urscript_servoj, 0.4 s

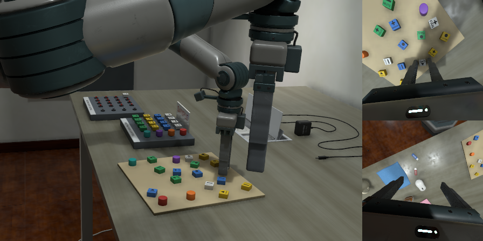R joints 104 44 -87 81 -82 103 -126, 673 -342 283, 0 0 -100, 29 96 0, 128. L joints 94 23 -114 72 100 -69 30, 724 166 22, 0 0 -100, 29 96 0, 34. Torso joints 616. Base. Camera 491 -1001 534, 9 95 -31, 100 -7 5
servoj([1.8080, 0.7741, -1.5196, 1.4108, -1.4355, 1.8061, -2.1945]) # right
rq_move(0) # right
servoj([1.6357, 0.3944, -1.9897, 1.2564, 1.7534, -1.2127, 0.5183]) # left
rq_move(187) # left
set_torso([0.616])
set_base([0.000, 0.000, 0.0000])

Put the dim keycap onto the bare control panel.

servoj([1.6364, 0.3934, -1.9880, 1.2521, 1.7556, -1.2173, 0.5148]) # left
rq_move(255) # left
set_base([0.000, 0.000, 0.0002])
